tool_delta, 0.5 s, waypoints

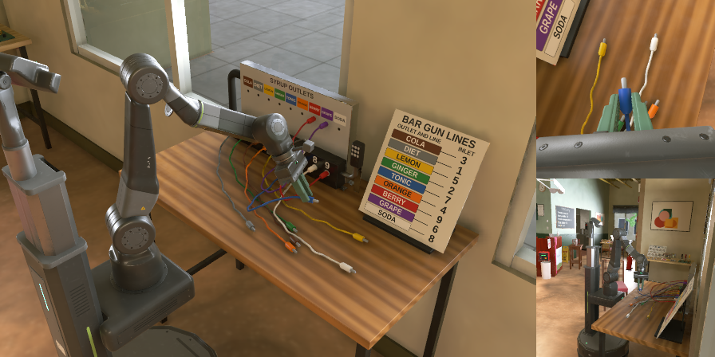R 106 901 1254, 46 87 -20, -39 -1 -92, 16. Base. Camera 1061, 0 56 83, 100 0 0

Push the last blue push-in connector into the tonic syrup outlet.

R429357401535500441484 B500500500
